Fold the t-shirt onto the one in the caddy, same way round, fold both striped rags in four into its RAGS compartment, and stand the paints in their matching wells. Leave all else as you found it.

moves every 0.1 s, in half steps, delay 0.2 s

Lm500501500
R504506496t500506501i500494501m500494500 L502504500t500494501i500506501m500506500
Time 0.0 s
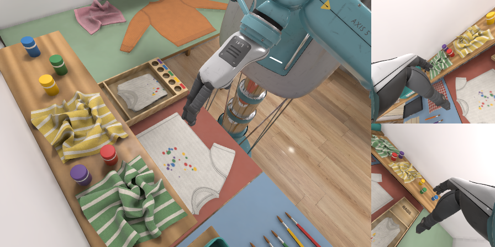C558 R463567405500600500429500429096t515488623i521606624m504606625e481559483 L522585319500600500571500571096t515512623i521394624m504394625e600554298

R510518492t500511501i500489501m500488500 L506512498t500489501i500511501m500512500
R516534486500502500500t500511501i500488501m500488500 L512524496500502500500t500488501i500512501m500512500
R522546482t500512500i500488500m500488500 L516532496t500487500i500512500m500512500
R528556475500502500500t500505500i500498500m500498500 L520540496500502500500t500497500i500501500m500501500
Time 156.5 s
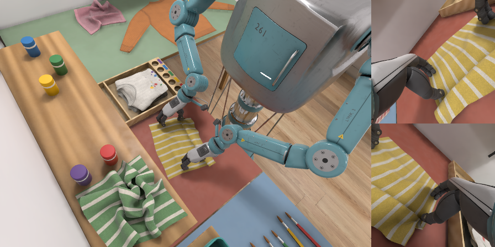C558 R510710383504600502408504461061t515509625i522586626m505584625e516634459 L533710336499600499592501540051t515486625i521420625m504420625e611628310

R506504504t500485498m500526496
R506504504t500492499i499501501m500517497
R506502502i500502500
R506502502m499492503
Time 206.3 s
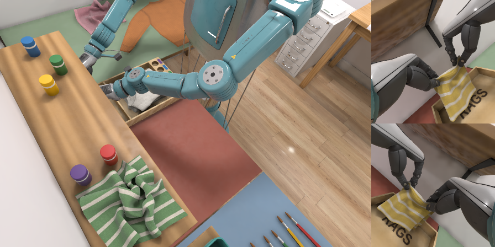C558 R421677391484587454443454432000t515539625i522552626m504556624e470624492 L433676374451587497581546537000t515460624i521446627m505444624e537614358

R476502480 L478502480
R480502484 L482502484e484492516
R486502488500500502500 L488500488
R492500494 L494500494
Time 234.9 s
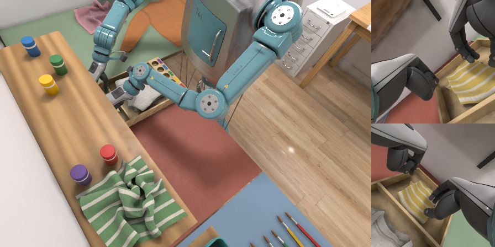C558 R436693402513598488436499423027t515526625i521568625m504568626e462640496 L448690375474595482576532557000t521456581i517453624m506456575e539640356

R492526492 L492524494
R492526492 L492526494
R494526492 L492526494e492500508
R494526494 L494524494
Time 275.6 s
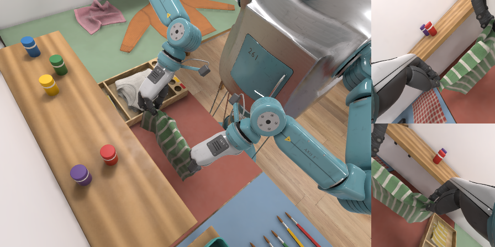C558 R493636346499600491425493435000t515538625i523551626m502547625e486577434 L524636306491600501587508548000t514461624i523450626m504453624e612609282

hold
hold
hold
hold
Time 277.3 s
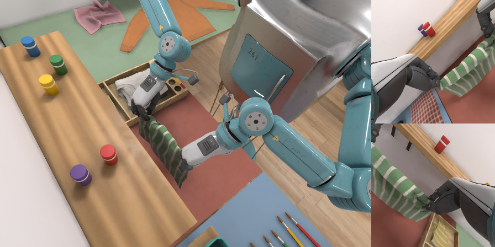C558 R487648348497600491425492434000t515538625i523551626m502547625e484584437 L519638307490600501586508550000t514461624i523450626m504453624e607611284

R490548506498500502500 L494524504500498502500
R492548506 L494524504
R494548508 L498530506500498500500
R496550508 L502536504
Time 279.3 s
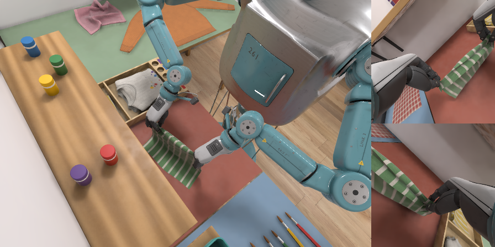C558 R496687361501600495425497434000t515538625i523551626m502547625e485607439 L534673322496600504585502552000t514461624i523449626m504453624e616628289

R520518514504500498500 L530530523502500498500e514512504
R520518516 L530532523502500496500e512510504
R518516516502500496500 L528532523502502496500
R518514516 L528530523502500498500
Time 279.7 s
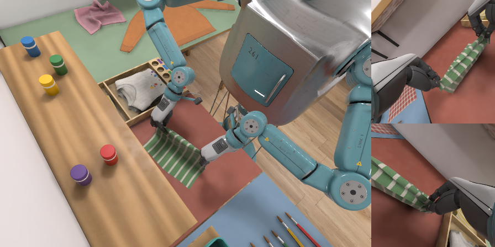C558 R501691365503600497425500434000t515538625i523551626m502547625e485610440 L540680327498600505585499552000t514461624i523449626m504453624e620632291

R520516516502500498500 L530530523502500498500
R520514516502500498500 L532532523502500496500
R520514514502500498500e502506498 L530532521502500496500
R520514516502500498500 L530532521
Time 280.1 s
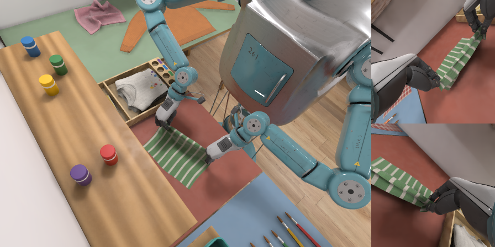C558 R505694368505600498425502434000t515538625i523551626m502547625e486612441 L547686332500600506586497552000t514461624i523449626m504453624e623635292

R520512514502500498500 L530530523502500498500
R520512516502500498500 L530530523
R518512516502500498500 L528528521502500498500
R516512514502500498500 L524526518
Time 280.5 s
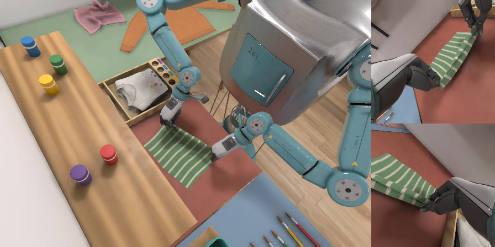C558 R509697371507600499425505434000t515538625i523551626m502547625e487614441 L554693337502600508585494552000t514461624i523449626m504453624e626639295

R512508510502500498500 L520520514500500498500e504506504
R508504506 L514514510500500498500
R502502504 L506508506
R500502502
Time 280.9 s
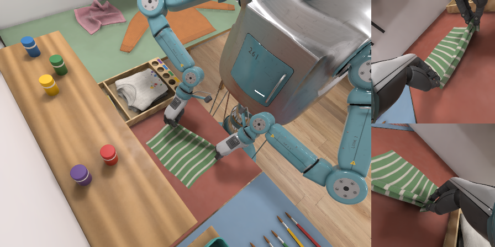C558 R513699374508600501425506434000t515538625i523551626m502547625e487616441 L559698341503600508585493552000t514461624i523449626m504453624e629641297

hold
hold
hold
R500502500 L502502500
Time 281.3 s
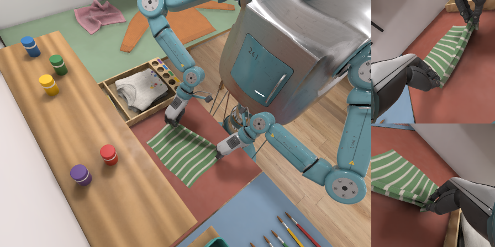C558 R514700374508600501425507434000t515538625i523551626m502547625e487617442 L560699342503600509585493552000t514461624i523449626m504453624e629642297

R500506500 L502506500
R500510500498500502500 L500512500
R500512500 L500514500498500502500
R500516502498500502500 L500518500
R500518502496500504500e504510496 L500520502
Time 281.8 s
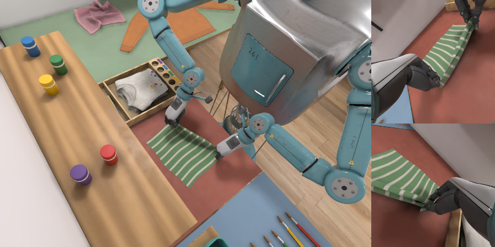C558 R514701374507600500425506434000t515538625i523551626m502547625e488618442 L560701342503600508585493552000t514461624i523449626m504453624e629642297

R500518502 L500518502498500502500
R500516500496500502500 L500518500
R500516500496500502500 L500518500
R500516500498500502500 L500516502500502502500
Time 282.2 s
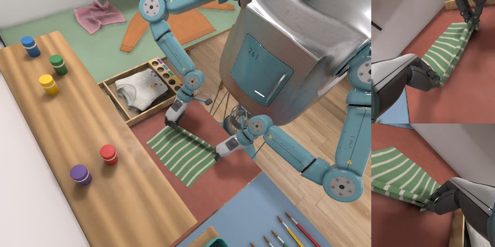C558 R514705375505600498425503434000t515538625i523551626m502547625e489620441 L559705342502600507585495552000t514461624i523449626m504453624e630644299

R500512500498500502500 L500512500
R500508500 L500508500498500502500
L500504500
hold
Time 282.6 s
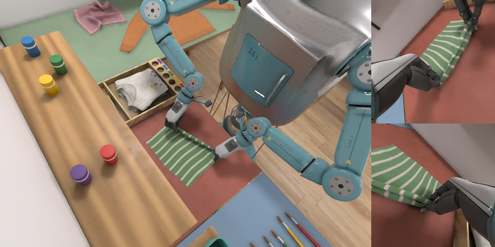C558 R514708374504600496425500434000t515538625i523551626m502547625e490623441 L559708342501600507586496551000t514461624i523449626m504453624e630645299

hold
R500502500
hold
R500504500
hold
R500504500
hold
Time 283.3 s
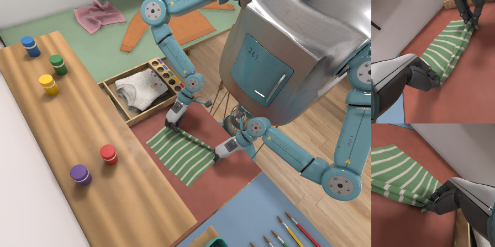C558 R514708374504600496425500434000t515538625i523551626m502547624e490623441 L559708343500600506586497552000t514461624i523449626m504453624e630645300

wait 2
R500504502t503525489i497484493m502496498
R502504504t500502498i499507501m501514502
R504504506t500473501i500529502m500537503
R504500506t502467500i503536500m500538501
R504500504t501464500m502529499
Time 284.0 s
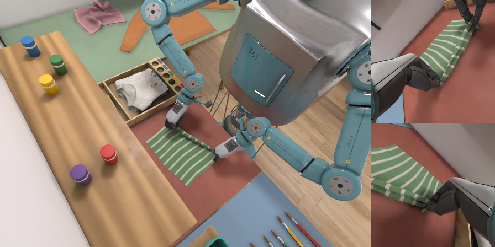C558 R514709375504600496425500434001t514539624i519555626m503554626e490624441 L559708343500600506586497552000t514461624i523449626m504453624e630645300

R504500504t500481498i500518497m502521496
R504500504t500492499m501511498
R504500504m500504500
R504500504m500499501
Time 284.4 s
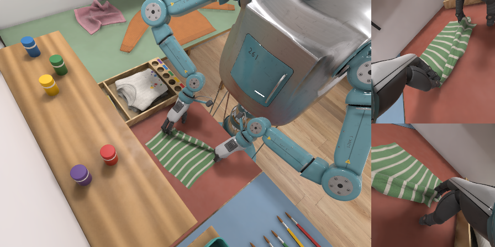C558 R515709376504600496425500434074t515502624i521590626m505592625e490624442 L559708342500600506586497552000t514461624i523449626m504453624e630645300

R506500504
R506502504
R506504506
R506504506
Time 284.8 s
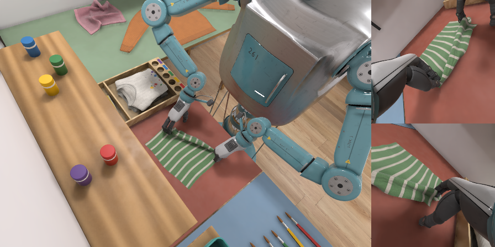C558 R516709377504600496425500434077t515501624i521592625m505593625e491624442 L559708342500600506586497552000t514461624i523449626m504453624e630645300

R504506504
R504506504
R504506504
R506506506m499499500
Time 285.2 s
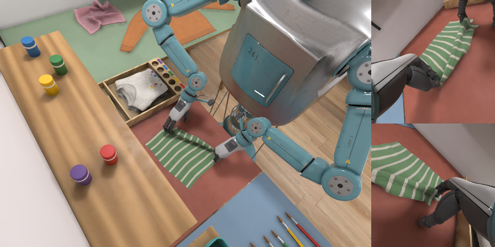C558 R517710378504600496425500434077t515501624i521592625m505593625e491625443 L559708343500600506586497552000t514461624i523449626m504453624e630645300

R506504506m499498500
R506504508
R506506508m500497500
R506506506m500497501
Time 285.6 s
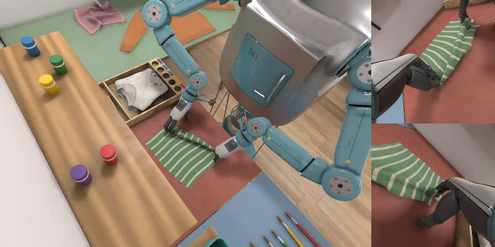C558 R518710378503600496425499434077t515501624i521592625m504594625e491626443 L559708343500600506586497552000t514461624i523449626m504453624e630645300

R506506506
R506506508
R506506508m500497501
R506506508
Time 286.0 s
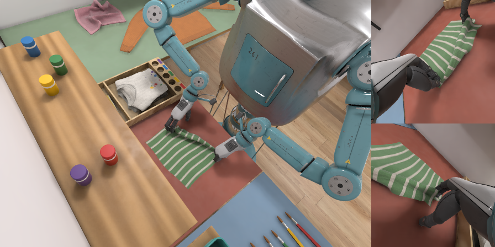C558 R519710379503600495425499434077t515501624i521592625m504593625e492627444 L559708343500600506586497552000t514461624i523449626m504453624e630645300

R506506508
R506506508
R506506508m500496501
R506506508
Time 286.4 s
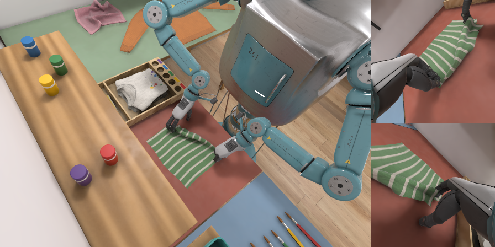C558 R520710380503600495425499434077t515501624i521592625m504593625e492627444 L559708343500600506586497552000t514461624i523449626m504453624e630645300

hold
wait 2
R500504502t500506500i500493500m500494500
R500502502502498500500t500512500i500487500m500489500
R498496498502496500500t500512500i500486500m500488500
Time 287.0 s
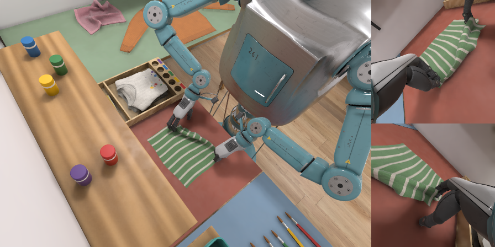C558 R521710381503600495425499434076t515501624i521592625m504592625e492628445 L559708343500600506586497552000t514461624i523449626m504453624e630645300

R496490496502496500500t500511500i500487500m500488500 L500500500500500502500
R494488494502496500500t500510500i500495500m500495500
R496490494502494502500t500503500i500496500m500495500 L500500500498500502500
R496492492502494502500t500502500m500496500
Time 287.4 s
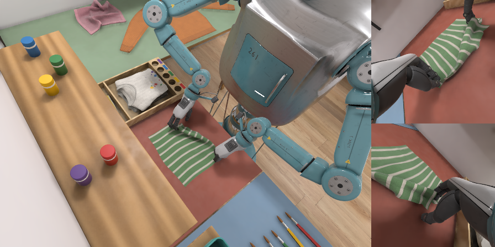C558 R520709380502600496426499433050t515513624i521578625m504579626e491627445 L559708343500600506586497552000t514461624i523449626m504453624e631645300

R496494492500494502500i500499500m500499500
R494496492500494502500t500509499i500494500m500497499
R494498492500494500500t500501500i500500501m500499500 L500502500500500502500
R494498492500492500500t500508499i500496499m500496499
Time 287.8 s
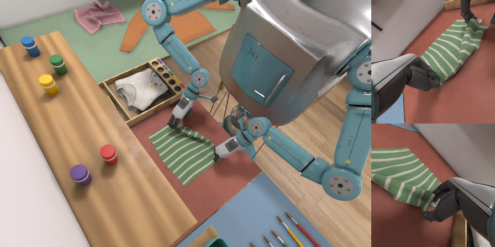C558 R519707379501600497429499429041t516518624i521574625m504574626e491625444 L559708342499600505586498552000t514461624i523449626m504453624e631645300

R494498492500494502500t500498500i500502500m500500501
R494500492500494502500m500501500
R494500490500494502500 L500502500498500502500
R494500490500494502500e498490490
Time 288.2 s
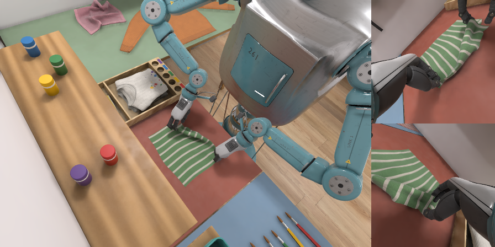C558 R518707377501600497433498426033t516524624i521571625m504572625e490623443 L559708342498600505586499552000t514461624i523449626m504453624e631645300

R496502490500494502500 L502502502
R494504492502494502500 L502504502498500502500
R494508492502494502500
R498510496 L500504500498500502500
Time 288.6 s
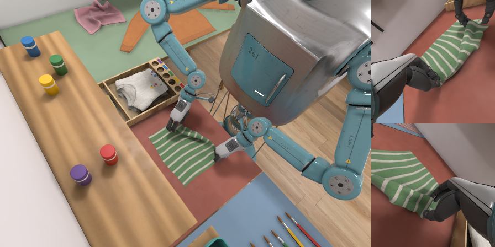C558 R517707375499600497436498423038t515521624i521573625m504574625e490622442 L559708342497600504586500552000t514461624i523449626m504453624e631645300

R500510498
R500510500 L500504500498500502500
R500508500
L500502500500498502500
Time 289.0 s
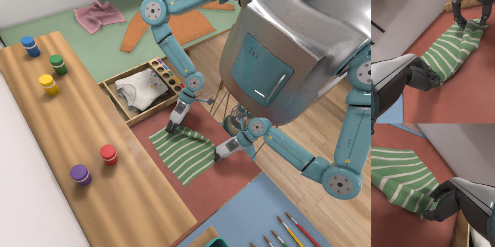C558 R516709374498600498438498421038t515521624i521573625m504574625e490622441 L559709343496600503586502551000t514461624i523449626m504453624e632646301

R500502500
hold
hold
hold
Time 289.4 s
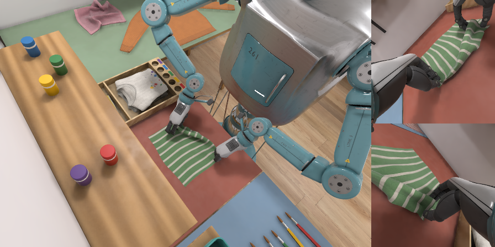C558 R516710374498600498438498421038t515521624i521573625m504574625e490623441 L559709343494600503585504552000t514461624i523449626m504453624e632646301

hold
R500502500 L500504500
R500504500 L500506500
R500504500
R500504500
Rt500499501
R500506500
L500506500
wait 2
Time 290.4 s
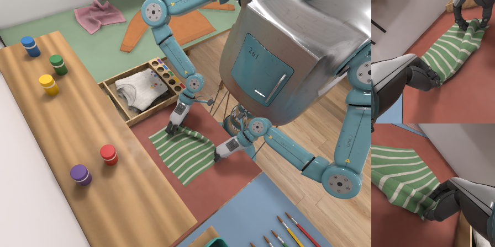C558 R516710374499600498438498421038t515521625i521573625m504574625e490623441 L559709343494600503585504552000t514461624i523449626m504453624e632646301

Rt501496500i500503500m500502500 L502506500t504471487m500507496
R500504504t501489500i500508500m500508500 L504506500t503481492i497511495m500499499
R502504506t501481499i500513500m500513500 L506506502t502501498i498494499m500486501
R504506508t501474499i500517500m500516500 L506506504t501516501i500481500m501477502
R504506508t501471497i500518500m500517500 L508504504t502520501i499482500m501481501
R504504506t501473495i500518499m500518500 L506502504t501521501i499481499m501484500
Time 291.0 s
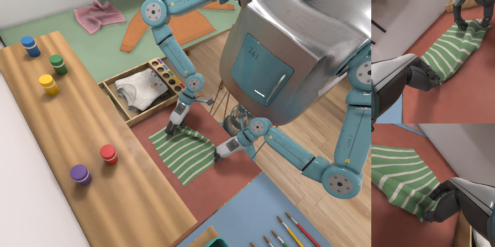C558 R516710374499600498438498421053t515513624i521580625m504581625e490623441 L560710343494600503585504552000t514459624i522447626m503450624e633646302

R504504506t501477492i500512499m500515500 L506502502t500512500i499491499
R504504506t500489496i500507499m500512500 L506502502t500508499i500498499m500497500
R504504506t499505502m500508499 L506502504i500502501m500502501
R504504506t499512505 L506500504t499503500m500503500
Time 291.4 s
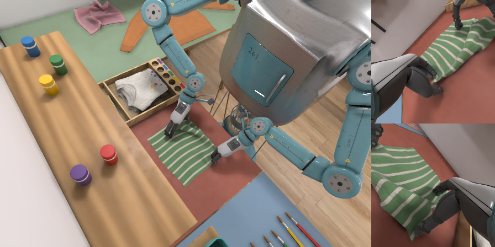C558 R517711376498600498438498421096t516480620i521603625m504602625e491624442 L561710344494600503585503552037t516479624i521427625m504427625e633647302

R504504506 L506500504
R504504504t500507502m501500500 L506502504t499497501
R504504504t500506502m501498501 L504500504t500495501
R504506506t500506502m500496501 Lt500495500
